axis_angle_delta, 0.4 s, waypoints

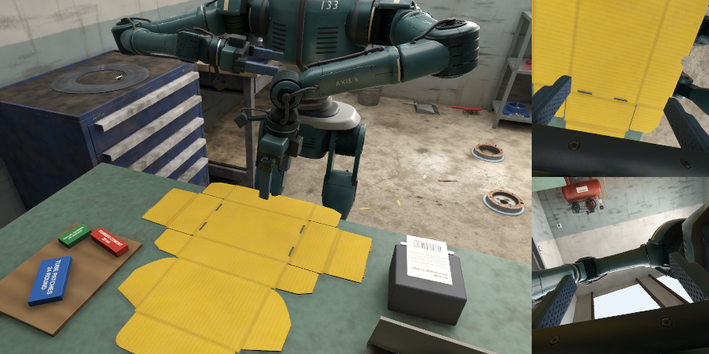R 275 -21 348, -25 96 -15, -97 -25 0, 110. L 450 44 147, -1 -11 -99, -100 1 0, 110. Base. Camera 1086 275 592, -78 -31 -55, -37 93 0

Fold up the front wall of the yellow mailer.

right position: -0.2 7.8 0.1; rotation: -0.06 0.98 -0.21 58.8
left position: 0.0 0.0 0.0; rotation: -0.39 -0.53 -0.76 0.2
base: 0.0 0.1 0.0
